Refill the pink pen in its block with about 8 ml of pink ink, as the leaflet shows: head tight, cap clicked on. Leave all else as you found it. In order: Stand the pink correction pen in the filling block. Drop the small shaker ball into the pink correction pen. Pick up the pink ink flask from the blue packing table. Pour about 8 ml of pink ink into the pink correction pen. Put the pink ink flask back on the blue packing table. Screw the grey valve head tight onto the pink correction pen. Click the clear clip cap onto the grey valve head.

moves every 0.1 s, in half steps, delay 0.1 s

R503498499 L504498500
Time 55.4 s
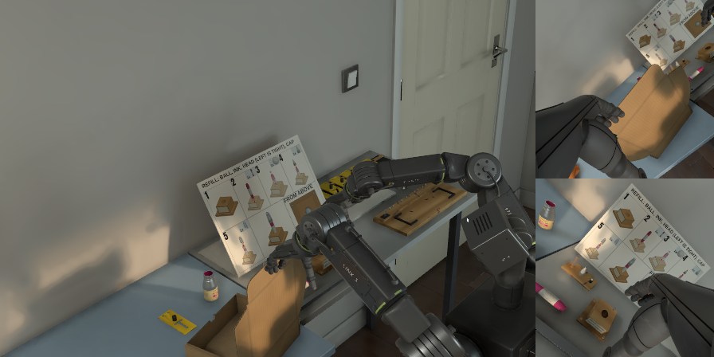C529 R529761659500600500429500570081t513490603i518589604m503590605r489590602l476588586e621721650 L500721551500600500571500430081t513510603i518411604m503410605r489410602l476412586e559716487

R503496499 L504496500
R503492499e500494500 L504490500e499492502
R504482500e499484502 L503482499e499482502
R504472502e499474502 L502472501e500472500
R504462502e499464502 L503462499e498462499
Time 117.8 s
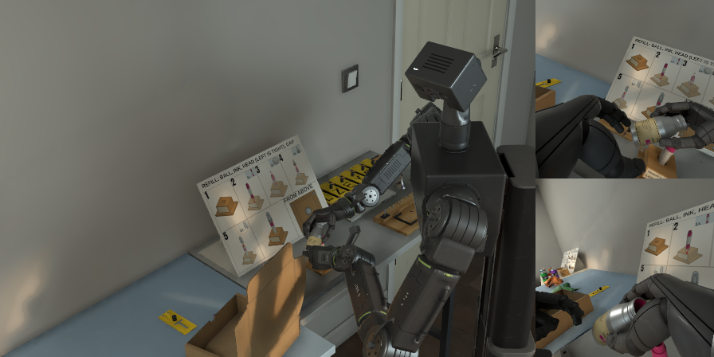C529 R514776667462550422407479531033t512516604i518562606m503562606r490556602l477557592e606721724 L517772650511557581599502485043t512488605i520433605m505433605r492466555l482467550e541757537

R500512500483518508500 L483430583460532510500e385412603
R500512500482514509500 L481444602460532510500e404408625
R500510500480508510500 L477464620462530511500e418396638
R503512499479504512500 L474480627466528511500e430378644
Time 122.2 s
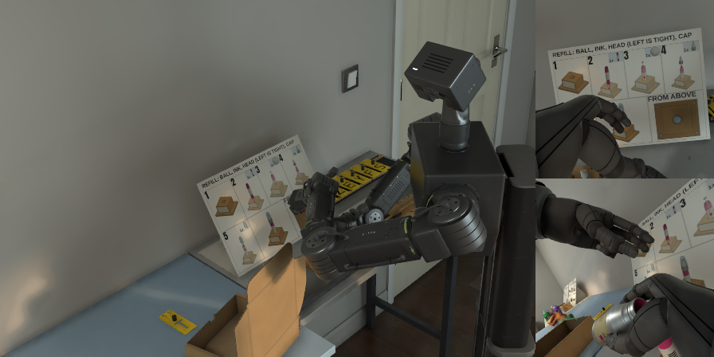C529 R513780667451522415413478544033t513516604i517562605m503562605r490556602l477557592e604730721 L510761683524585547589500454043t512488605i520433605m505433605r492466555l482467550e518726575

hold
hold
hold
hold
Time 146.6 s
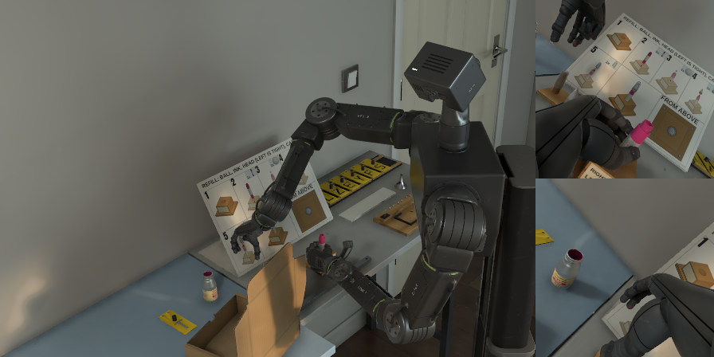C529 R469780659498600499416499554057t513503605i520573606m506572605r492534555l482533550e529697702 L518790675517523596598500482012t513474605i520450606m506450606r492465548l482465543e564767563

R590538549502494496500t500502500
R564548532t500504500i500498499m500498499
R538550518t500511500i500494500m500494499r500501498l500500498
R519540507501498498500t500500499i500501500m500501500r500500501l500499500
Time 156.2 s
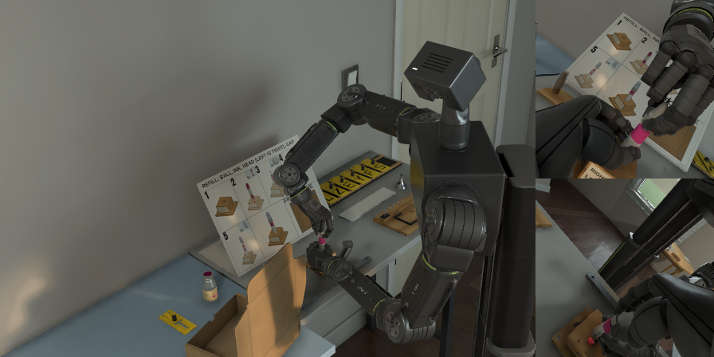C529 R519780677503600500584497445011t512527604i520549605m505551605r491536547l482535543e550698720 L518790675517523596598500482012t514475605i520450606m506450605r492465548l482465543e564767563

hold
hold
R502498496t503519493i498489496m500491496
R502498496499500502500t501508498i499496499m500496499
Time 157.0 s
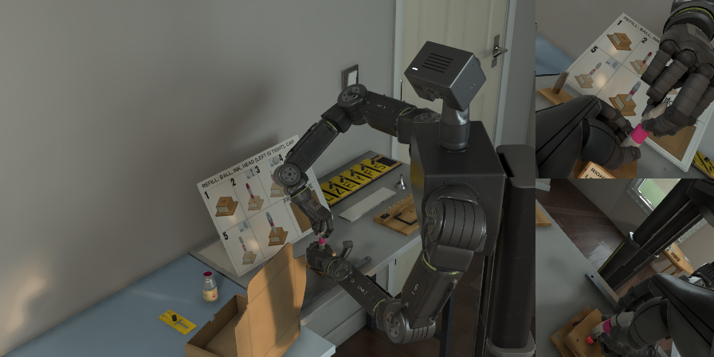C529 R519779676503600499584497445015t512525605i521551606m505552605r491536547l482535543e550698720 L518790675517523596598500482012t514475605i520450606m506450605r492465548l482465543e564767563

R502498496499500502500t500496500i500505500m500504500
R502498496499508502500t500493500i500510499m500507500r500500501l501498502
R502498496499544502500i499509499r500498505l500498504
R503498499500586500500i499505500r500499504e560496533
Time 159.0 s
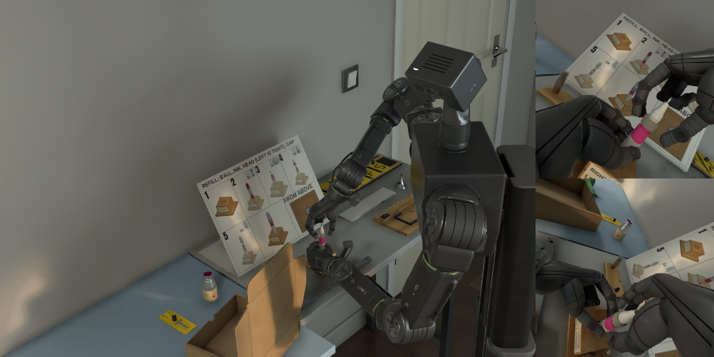C529 R519780677504600498400504508031t513518605i520561605m505560605r492534555l482533550e579701730 L518790675517523596598500482012t513475605i520450606m506450605r492465548l482465543e564767563

R500496496504596502500e397512476
R502498496504568502500e411496478
R501498498504540500500
hold
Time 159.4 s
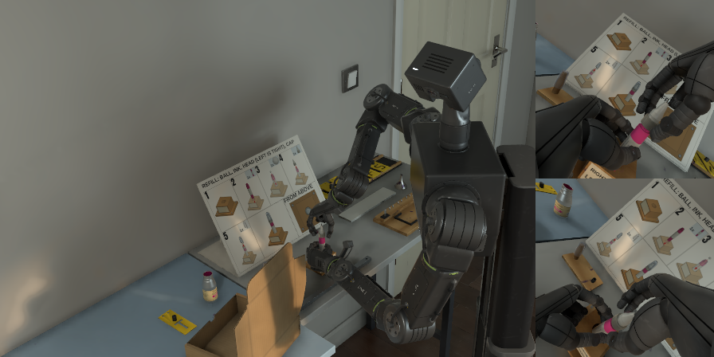C529 R519779676501600497416503554031t513518605i520561605m505560605r492534555l482533550e566702727 L518790675517523596598500482012t513475605i520450606m506450605r492465548l482465543e564767563

hold
hold
R503498499
hold
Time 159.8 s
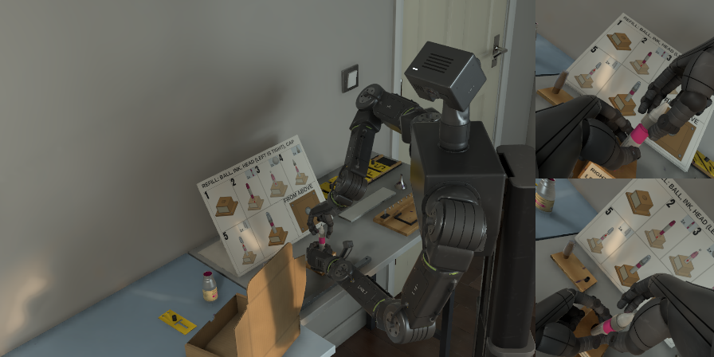C529 R519779676501600498418502558031t513518605i520561605m505560605r492534555l482533550e564702726 L518790675517523596598500482012t513475605i520450606m506450605r492465548l482465543e564767563

hold
hold
hold
hold
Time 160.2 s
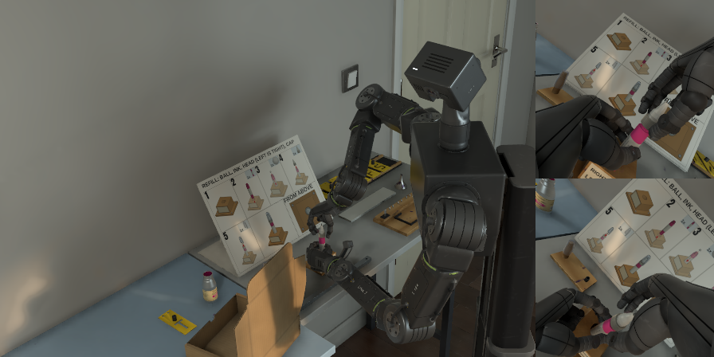C529 R519779676502600498418502558031t513518605i520561605m505560605r492534555l482533550e564702726 L518790675517523596598500482012t513475605i520450606m506450605r492465548l482465543e564767563

Rt500502500i500499500m500498500
R503500499t500506500i500496500m500495500
R503500499499500502500i500496500m500495500
R504500500t500505500i500496500m500495500
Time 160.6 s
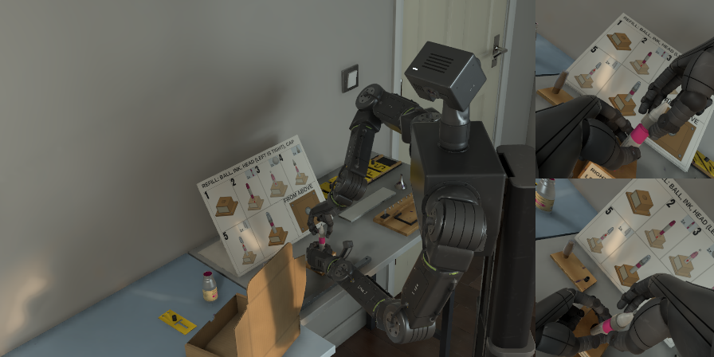C529 R519779676502600498418502558024t513521605i520558605m505557605r492534555l482533550e564702726 L518790675517523596598500482012t513475605i520450606m506450605r492465548l482465543e564767563

Rt500504500i500496500m500495500
R504500500501500503500t500504500i500496500m500495500
Rt500505500i500495500m500494500
Rt499500500i500495500m500499500
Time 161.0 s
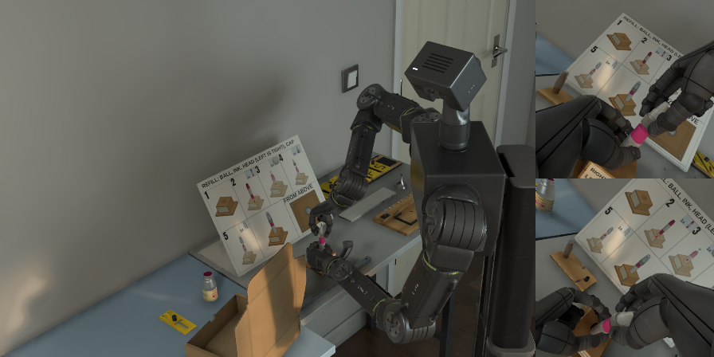C529 R519779677500600498418502558015t513525605i520554605m505552606r492534555l482533550e565702727 L518790675517523596598500482012t513475605i520450606m506450605r492465548l482465543e564767563

Rt499502499i500499500m500498499
R503500499499492502500t500511496i499497498m500494497
R503500499499454502500t502520493i498493497m499490496r500500497l501500498
R503500499499412502500e604490527
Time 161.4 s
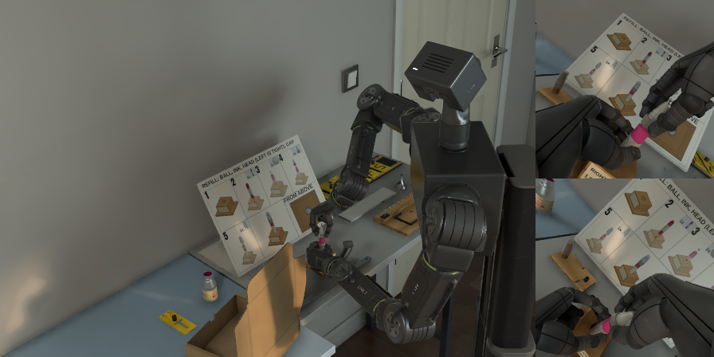C529 R519780677500600498415501553012t513527604i520552605m505551605r492534555l482533549e567702727 L518790675517523596598500482012t513475605i520450606m506450605r492465548l482465543e564767563

R504500500501378503500i499492498m500491496l501500498
R506500501501362503500t501520493i499490497m500490496r500500498l500500498
R504498502500368504500t500522491i499489496m500490495r500500498 Lt502478492i498511496m499511495r500499499l500499499
R500498500499380506500t499523491i498488496m499489495r500500498l500500498
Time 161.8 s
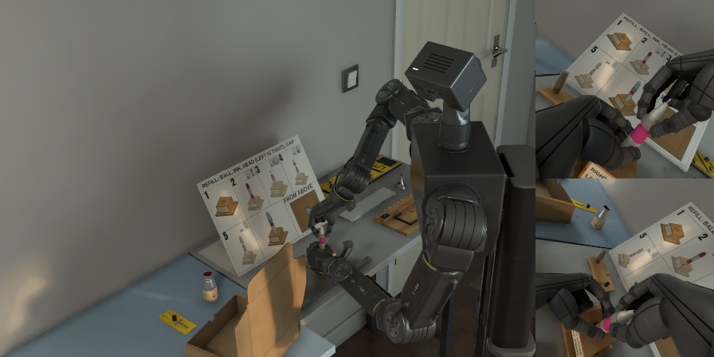C529 R520780677502600499400502496011t515528604i520552605m505550605r492534552l482533547e584699731 L518790675517523596598500482012t513475605i520451606m506450605r492465548l482465543e564767563

R498498499497394507500t499522491r500500498
R497498501497402507500m500489495r500500498l501501498
R497498501497406505500
R496498500497406505500
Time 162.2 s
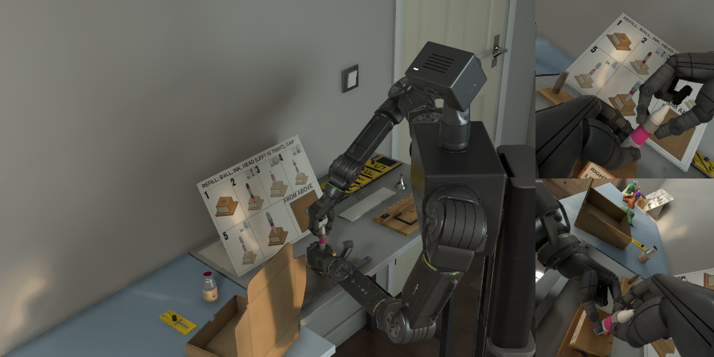C529 R520780677501600499420501441010t514529604i520553605m504549605r492534549l482533545e588698731 L518790675517523596598500482012t513475605i519451606m506451605r492465547l481464543e564767563

R496498498498394504500i498487495r500501498l500501499
R498498495498378504500
R499498493496362503500
R499498493496354503500e390504479
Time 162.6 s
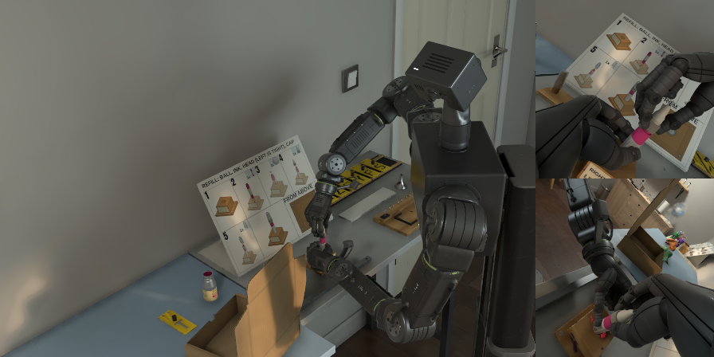C529 R519780678500600501466501406010t514529604i521552605m505549605r492535548l482534543e579699730 L518790675517523596598500482012t513475605i519451606m506451605r492465547l481464543e564767563

R499498493495352502500
R501498494497352501500
R501498494499352502500e384498456
R503498495502354501500
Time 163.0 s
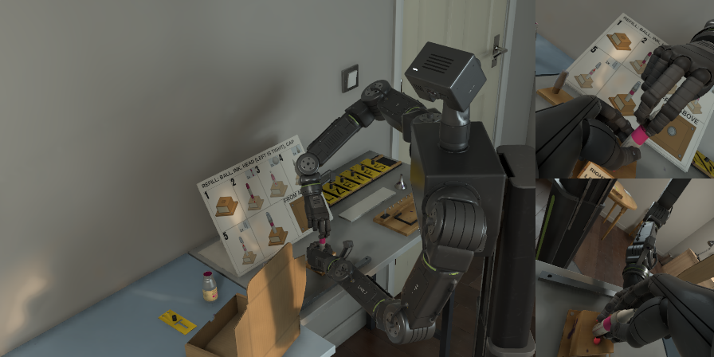C529 R519780677499600498544499410010t514528604i521552605m505549605r492535548l482535543e561700725 L518790675517523596598500482012t513475605i519451606m506451605r492465547l481464542e564767562

R502498496502388501500t500522491m500490495r499501499l499501499
R501498498501430498500
hold
hold
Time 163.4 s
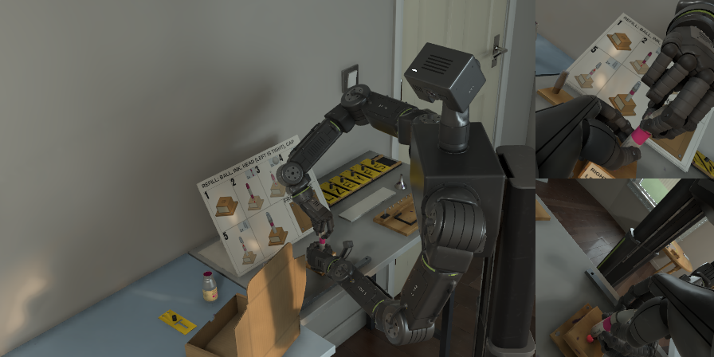C529 R519780677499600498586499449010t513528604i521552605m505550605r491535547l481535542e551699720 L518790675517523596598500482012t513475605i519451606m506451605r492465547l481464542e563768562

hold
hold
hold
hold
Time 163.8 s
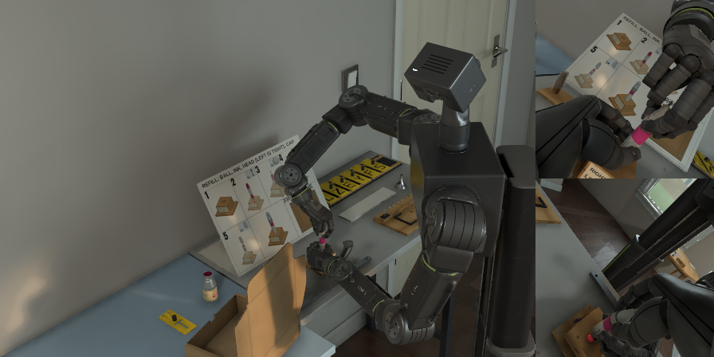C529 R519780677500600498587499452010t513528604i521552605m505550605r491535547l481536542e550699720 L518790675517523596598500482012t513475605i519451606m506451605r492465547l481464543e563768562

hold
hold
hold
hold
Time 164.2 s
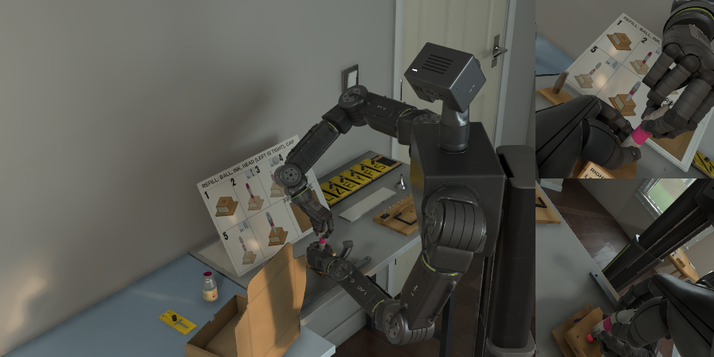C529 R519780677500600498587499451010t513528604i521552605m505550605r491535547l481536542e550699720 L518790675517523596598500482012t513475605i519451606m506451605r492465547l481464542e563768562

Lt501477492r500499500
Rt501519493i497489496m500491496r500501500
Rt500508498i499495499m500496499
R504498497501500503500t500499500i501500500m500501500r500499500
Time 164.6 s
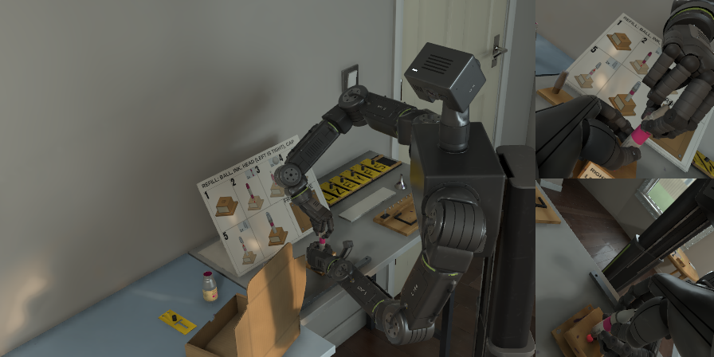C529 R519780677500600498587499451011t513528604i520552605m505550605r491536547l481536542e550699720 L518790675517523596598500482012t513475605i519451606m506451605r492464547l481464542e563768562

Ri501501500r500499500
R504498497t500499500i500502500m500501500
R504496497t500499500i500503500m500502500
R504496497499500502500t500496500i500505500m500505500
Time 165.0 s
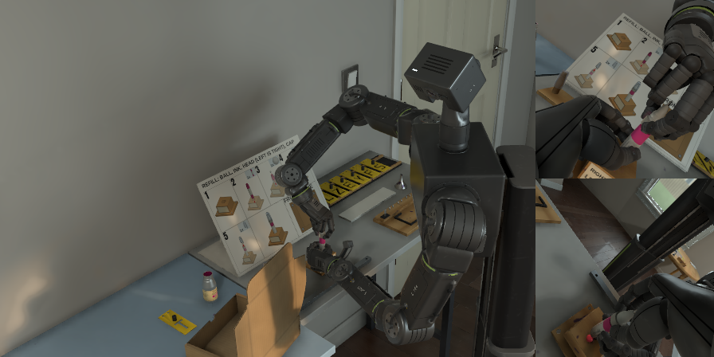C529 R519780677499600498587500451015t513526605i521554605m505552606r491535547l481536542e551699720 L518790675517523596598500482012t513475605i519451606m506451605r492464547l481464542e563768562

Rt500491499i499507500m500509499r500500503l501498502
R504498497501504503500t500493499i499504500m500507499r500499503l501498505
R503498499499536502500t500496500i499502500r500499506l501499503
R503498499498580499500m501501500r500500504l501499504e552496526
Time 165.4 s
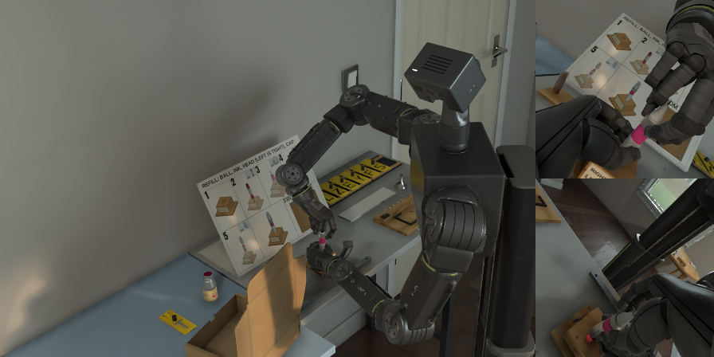C529 R519780676498600498587501450030t513518604i520560605m505561605r491534550l482534546e552699721 L518790675517523596598500482012t513475605i519451606m506451605r492464547l481464542e563768562

R503498499496618498500r500500502l500499503
R502498501496638498500r500500502l500499503
R502498501496644498500
R502498501495646497500r500500502
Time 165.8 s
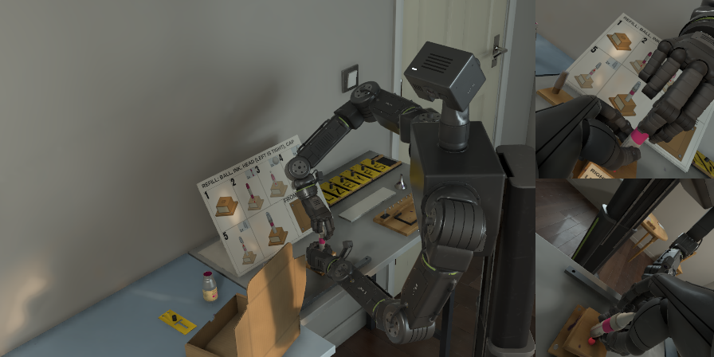C529 R519780677497600499543500410031t513518604i520560605m506561605r491534554l482532549e566699727 L518790675517523596598500482012t513475605i519451606m506451605r492464547l481464542e564767563

R503498499495646497500
R503498499495644497500
R504496500494632499500
R504494497493616501500
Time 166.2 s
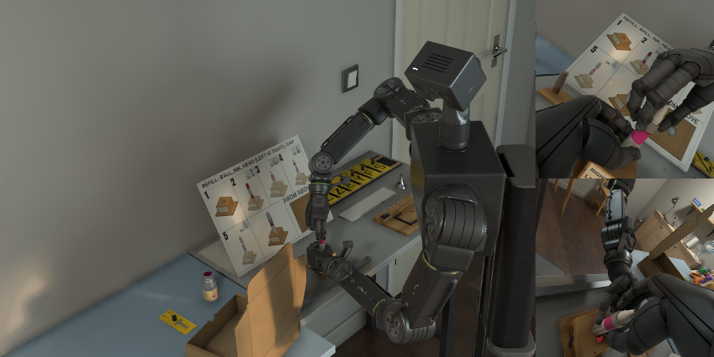C529 R519780677499600500465500406031t513518604i520560605m506561605r491534555l482532550e583698731 L518790675517523596598500482012t513475605i519451606m506451605r492464547l481464542e564767563

R503494495495600502500
R503494493495594502500
R502496492495592502500
R502496492495594502500
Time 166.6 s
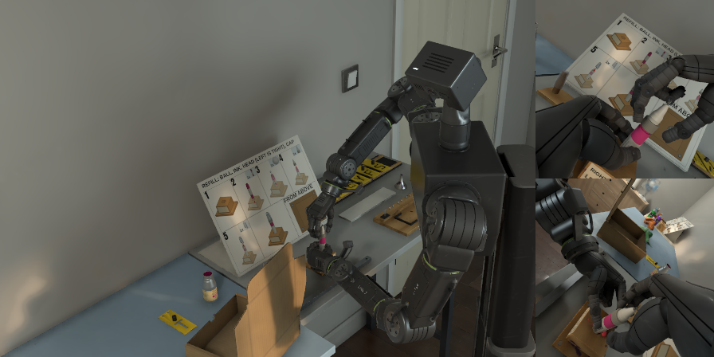C529 R520780678499600500420499440031t513518604i520560605m506561605r491534555l482532550e589698731 L518790675517523596598500482012t513475605i519451606m506451605r492464547l481464542e564767563

R501496494496600503500
R498494495496616503500
R497494496496628503500
R497494496496628503500e400524486
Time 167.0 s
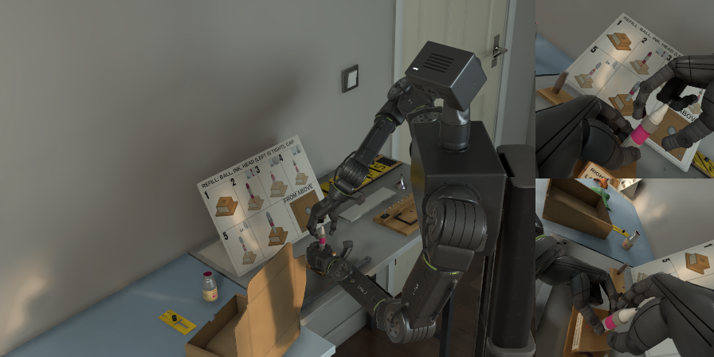C529 R520780677500600498400499492031t513518604i520560605m506561605r491534555l482532550e584700731 L518790675517523596598500482012t513475605i519451606m506451605r492464547l481464542e564767563

R498496495497620501500e379520476
R499496497500594500500e387506473
R502496501503558499500
hold
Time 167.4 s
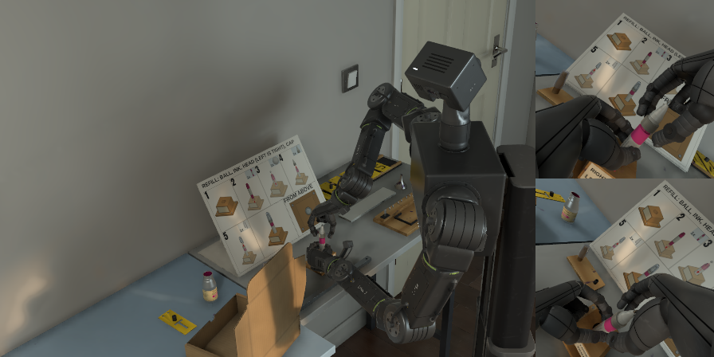C529 R519780676497600496414500551031t513518604i520560605m506561605r491534555l482532550e568702727 L518790675517523596598500482012t513475605i519451606m506451605r492464547l481464542e564767563

R504498500
hold
hold
hold
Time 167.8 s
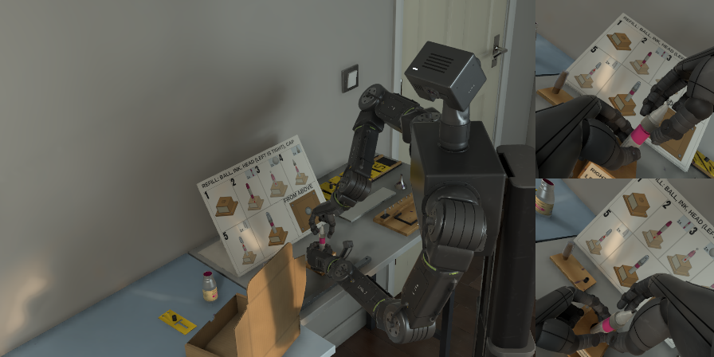C529 R520779677497600497418499558031t513518604i520560605m506561605r491534555l482532550e566702727 L518790675517523596598500482012t513475605i519451606m506451605r492464547l481464542e564767563

hold
hold
hold
hold
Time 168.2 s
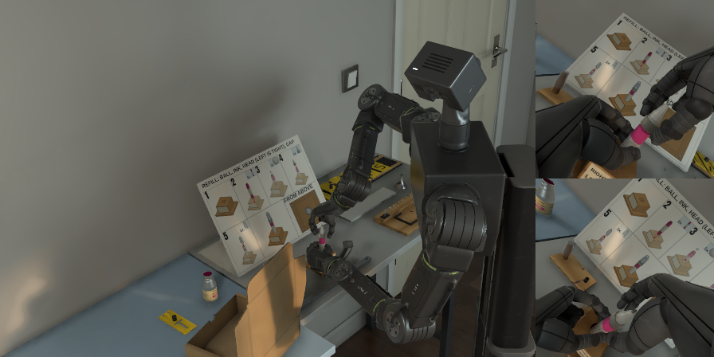C529 R520780677498600498418499557031t513518604i520560605m506561605r491534555l482532550e566702727 L518790675517523596598500482012t513475605i519451606m506451605r492464547l481464542e564767563

hold
hold
hold
Rt500505500i500496500m500496500
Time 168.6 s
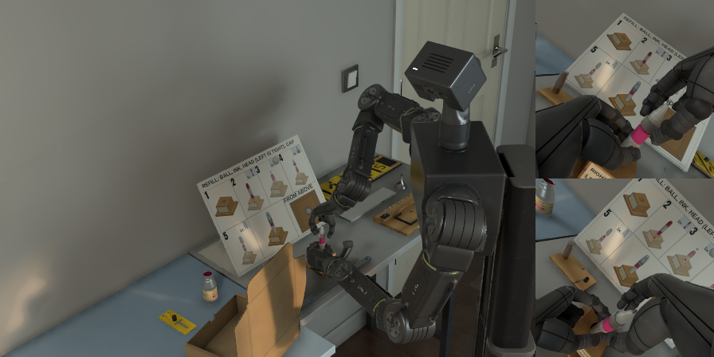C529 R520780677498600498418499557031t513518604i520560605m506561605r491534555l482532550e566702727 L518790675517523596598500482012t513475605i519451606m506451605r492464547l481464542e564767563

Ri500495500m500495500
Rt500505500i500495500m500495500
Rt500504500i500495500m500495500
R501500498t500504500i500495500m500495500
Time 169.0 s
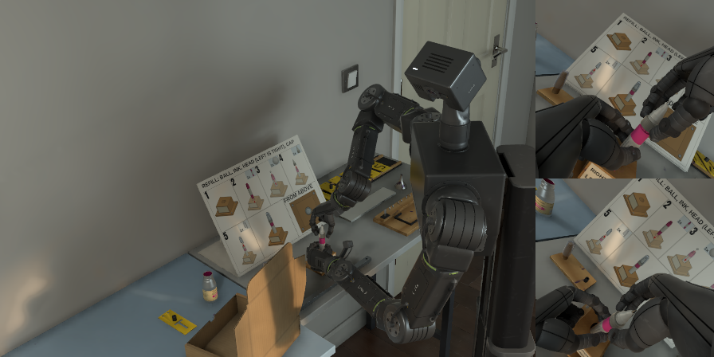C529 R520780677498600498418499557020t513523604i520555605m506556605r491534555l482532550e566702727 L518790675517523596598500482012t513475605i519451606m506451605r492464547l481464542e564767563

Rt500504500i500495500m500495500
Rt500504500i500500499m500495500e493496497
R503500499502500501500t500501500i500499500m500499500
Rt501509497i499494498m499497498
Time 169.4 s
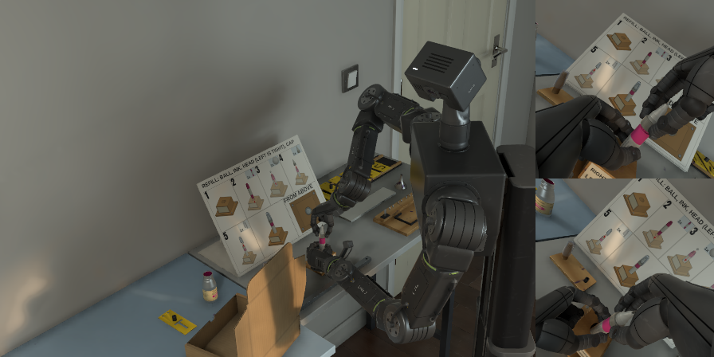C529 R520780677498600498418499557014t513525605i520553605m506551606r491534555l482532550e565702727 L518790675517523596598500482012t513475605i519451606m506451605r492464547l481464542e564767563

R503500499502494501500t501516494i498490497m499493496r500500498l501500498
R502500496500456500500t501517494i498490497e557502516
R501500498502412501500i498490497r500500498
R503500499504376502500i498489496m500493497r500500498l501500498
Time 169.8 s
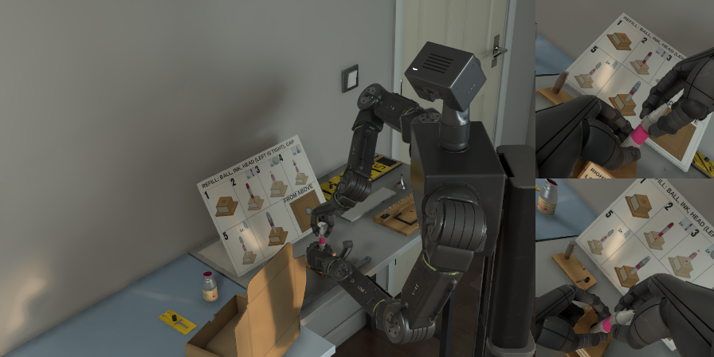C529 R519780677498600498412499548011t513527604i520552605m505550604r491534553l482532548e571701728 L518790675517523596598500482012t513475605i519451606m506451605r492464547l481464542e564767562

R504500502503362504500t502518493i498488496m500492497r500500498
R504498502503368504500t502521492i498487496m500491496r500500498l501500498
R502498501500382504500t502522491i498487495m500491496r500500498l500500498
R500498500499394506500t502521492i497486495r500500498
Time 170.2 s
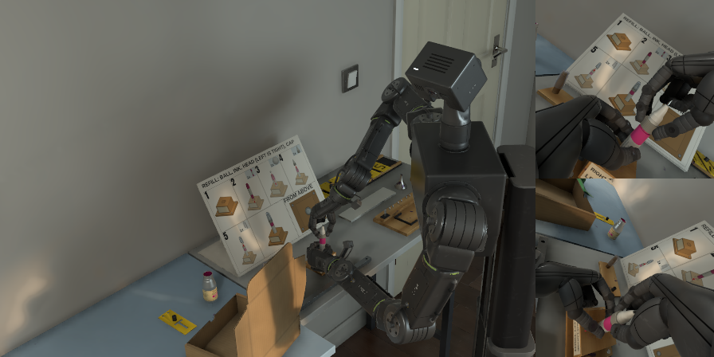C529 R520780677500600500402500479011t513528604i520552606m505550604r492534551l483532546e587699731 L518790675517523596598500482012t513475605i519451605m506451605r492464547l481464542e564767563

R497498501499402506500r500500498l500501498
R497498501499408506500
R496498500500410504500
R496498498500400504500r500501499l500501499
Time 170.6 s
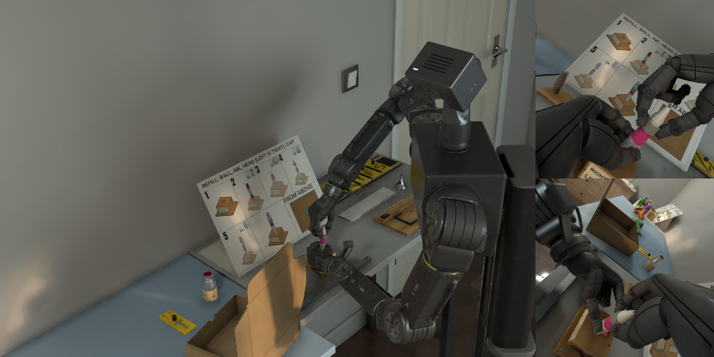C529 R520780677499600500427499431011t512528604i520552606m505550604r492534549l482533544e587698731 L518790675517523596598500482012t513476605i519452605m506451605r492464547l481464542e564767563

R497498496500384504500
R498498495498368504500
R499498493499358502500
R499498493499354502500r500501499l500501500
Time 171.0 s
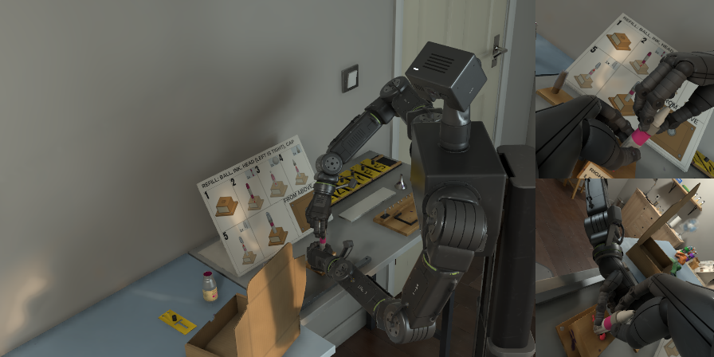C529 R519780677498600500482500402011t513528604i519552606m505550604r492535548l482534543e576699730 L518790675517523596598500482012t513476605i519451605m506451605r492464547l481464542e564767563

R501498494502352501500
R501498494502352501500e381504457
R501498494503352499500e383494452
R502498496503380499500
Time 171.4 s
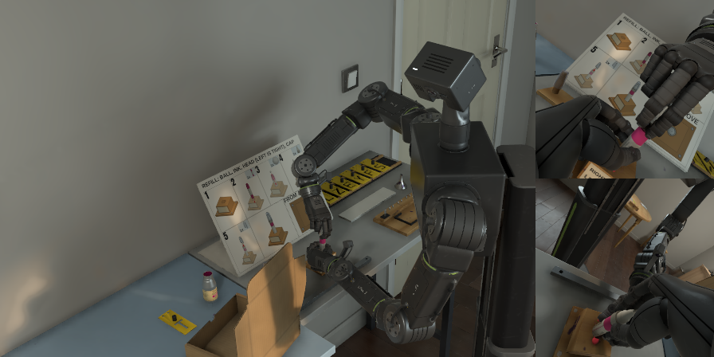C529 R519780677497600498558501419011t513528604i519552606m505550604r492536547l482535543e558700724 L518790675517523596598500482012t513476605i519451605m506451605r492464547l481464542e564767563

R501498498503422499500
hold
Rt501517493i499487495m500493496
Rt500514495i499489496m500494497
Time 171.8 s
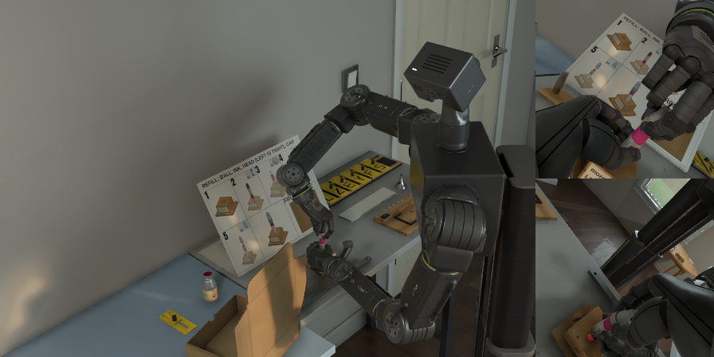C529 R519780677497600498587501450011t513528604i520552606m505550605r492536547l482535543e551699721 L518790675517523596598500482012t513476605i519451605m506451605r492464547l481464542e564767563

hold
hold
Rt502515495i498490497
hold
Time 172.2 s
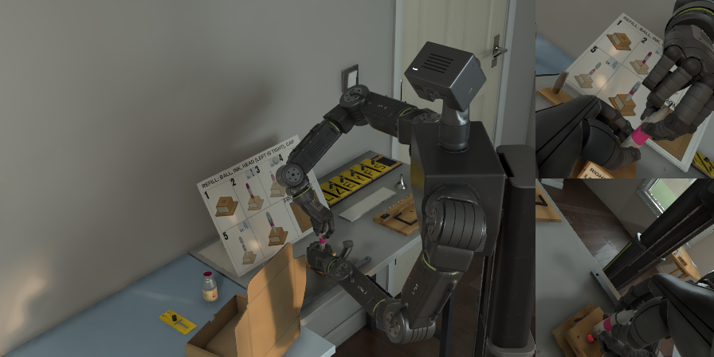C529 R519780677498600498587501451011t512527604i521551605m505550605r492536547l482535543e551699721 L518790675517523596598500482012t513476605i519451605m506451605r492464547l481464542e564767563

hold
hold
hold
hold
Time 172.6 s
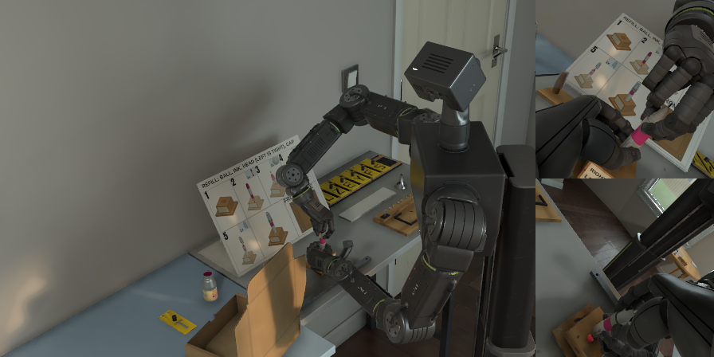C529 R519780677498600498587501451011t512528604i521551606m505550605r492536547l482535543e551699721 L518790675517523596598500482012t513476605i519451605m506451605r492464547l481464542e564767563

hold
hold
hold
hold
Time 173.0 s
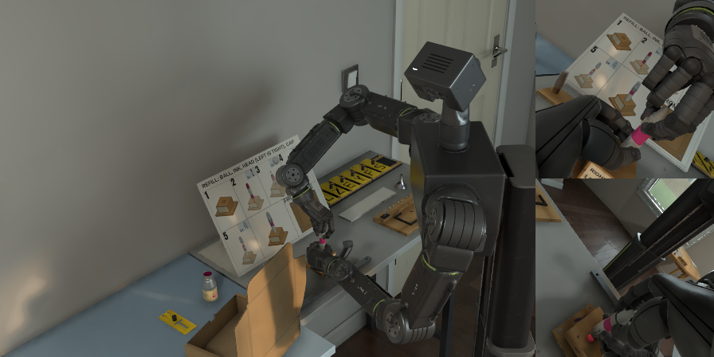C529 R519780677498600498587501451011t512527604i521551606m505550605r492536547l482535543e551699721 L518790675517523596598500482012t513476605i519451605m506451605r492464547l481464542e564767563

Rt501508498i499495499m500497499
Rt500499500i500499500m500499500
R503496499499500502500i500501500m500501500
Rt500499500i500502500m500502500
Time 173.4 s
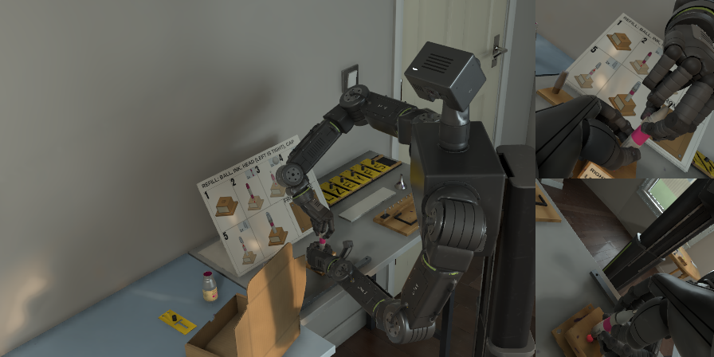C529 R519780677498600498587501451013t512526604i521552606m505551605r492536547l482535543e551699721 L518790675517523596598500482012t513476605i519451605m506451605r492464547l481464542e564767563

Rt500499500i500502500m500503500
Rt500498500i500503500m500503500
R502496496t500493500i500507500m500508500r500500501l500499502
R502496496499508502500t501494500i499506499r500498505l501498503e500496500
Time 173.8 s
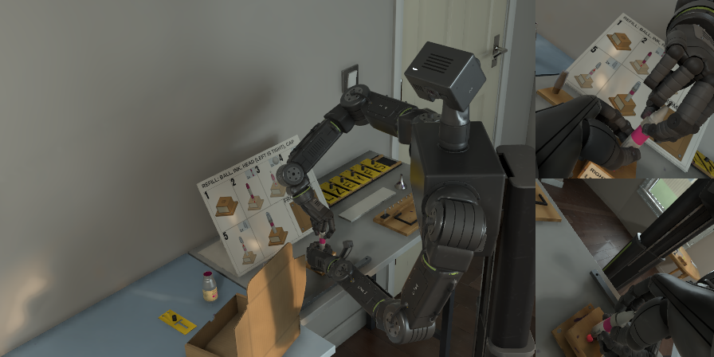C529 R519780677497600498587502451019t512524604i521555606m505554605r492536547l482535543e552699721 L518790675517523596598500482012t513476605i519451605m506451605r492464547l481464542e564767563

R502498496497544501500l500498505e526494515
R503498499496588498500r500499503l500500503
R502498501495622497500t500499500r500500502l500500503
R504498502495640497500r500500502
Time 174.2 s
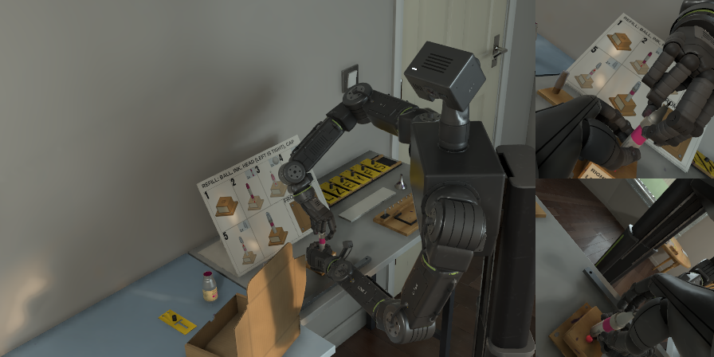C529 R519780676497600498571501430029t513519604i520560605m505561605r492534552l482533548e559699724 L518790675517523596598500482012t513476605i519451605m506451605r492464547l481464542e564767563

R502498501495646497500
R502498501493648497500r500500502l500500501
R502496501493646497500
R503496499495642497500
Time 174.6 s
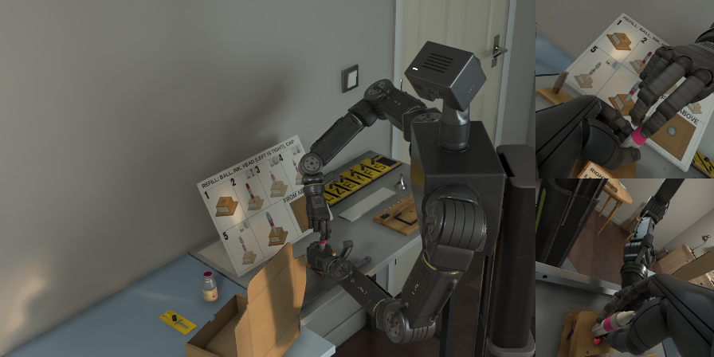C529 R519780677497600499490499401030t512518604i520561605m505561605r492534555l482533550e576699730 L518790675517523596598500482012t513476605i519451605m506451605r492464547l481464542e564767563

R503496499494628499500
R503496495493610501500
R503494493493596501500
R503494493493590501500
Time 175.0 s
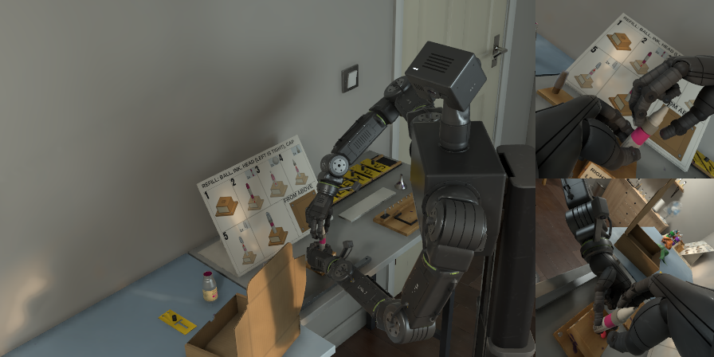C529 R520780678498600499436498423030t512518604i520561605m505561605r492534555l482533550e587698731 L518790675517523596598500482012t513476605i519451605m506451605r492464547l481464542e564767563

R503494493495590502500
R501496494495594502500
R498496495495602502500
R495494496495618502500
